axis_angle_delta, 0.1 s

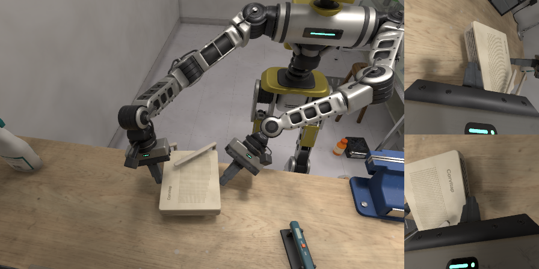R 579 -442 52, 22 23 -95, 26 -95 -17, 0. L 547 -257 39, 58 -56 -60, -22 -81 55, 0. Camera 936 -241 675, -66 -13 -74, -17 98 -2

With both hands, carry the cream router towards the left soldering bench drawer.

right position: 0.1 1.1 0.1; rotation: 0.85 0.08 0.51 1.9
left position: -0.4 -0.9 0.3; rotation: -0.72 -0.10 -0.68 1.6; gripper: 0.0
